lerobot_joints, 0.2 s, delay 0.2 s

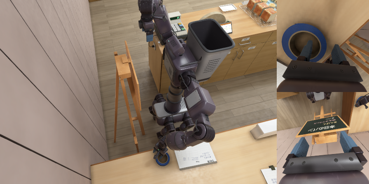R joints 158 42 -96 75 -23 108 -110, 316 40 1703, 0 0 -100, 0 100 0, 94. L joints 41 96 -91 112 -137 34 -88, 377 556 950, 29 17 -94, 54 -84 1, 58. Torso joints 367. Camera 527 901 2378, -8 -56 -82, -97 22 -6
{"right_j1.pos": 157.8, "right_j2.pos": 41.7, "right_j3.pos": -95.8, "right_j4.pos": 74.8, "right_j5.pos": -22.6, "right_j6.pos": 107.6, "right_j7.pos": -110.2, "right_grip.pos": 100, "left_j1.pos": 40.8, "left_j2.pos": 95.5, "left_j3.pos": -91.4, "left_j4.pos": 111.7, "left_j5.pos": -137.1, "left_j6.pos": 33.8, "left_j7.pos": -88.2, "left_grip.pos": 62, "t1.pos": 366.6}

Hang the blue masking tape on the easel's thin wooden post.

{"right_j1.pos": 157.8, "right_j2.pos": 41.7, "right_j3.pos": -95.8, "right_j4.pos": 74.9, "right_j5.pos": -22.6, "right_j6.pos": 107.5, "right_j7.pos": -110.2, "right_grip.pos": 100, "left_j1.pos": 40.8, "left_j2.pos": 94.6, "left_j3.pos": -92.3, "left_j4.pos": 110.8, "left_j5.pos": -138.4, "left_j6.pos": 33.4, "left_j7.pos": -87.0, "left_grip.pos": 19, "t1.pos": 366.9}
